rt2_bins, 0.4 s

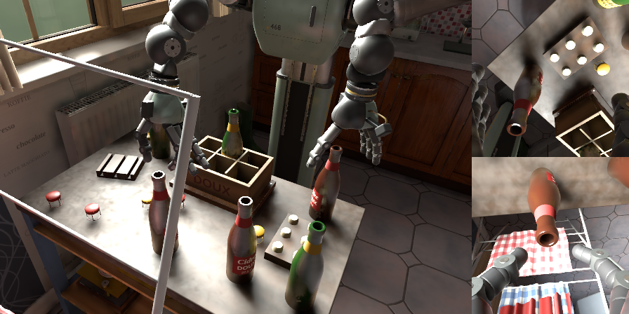R 761 -36 271, 27 6 -96, -2 100 5, 46, tips 0 -33 145, 23 101 131, 0 31 146, -23 101 131. L 542 301 276, 1 0 -100, 72 -70 1, 126, tips 0 76 145, 23 -74 147, 0 -74 147, -23 -74 147. Base. Camera 1216 378 702, -73 -37 -57, -48 87 5

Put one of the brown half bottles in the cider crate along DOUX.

0 133 128 125 128 126 128 162 128 128 128 128 128 128 128 128 128 128 128 128 128 128 128 128 128 128 0 128 128 128 128 128 128 128 128 128 128 128 128 128 128 128
